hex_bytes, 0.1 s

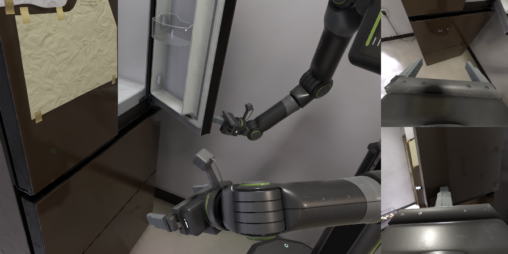R 127 443 884, -94 -27 -20, -20 0 98, 0. L 27 399 389, -50 63 59, 73 -6 68, 110. Camera 1302, 7 49 87, 99 -13 0

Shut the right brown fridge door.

7C278F8F68317DB810FFF800800800800800800000
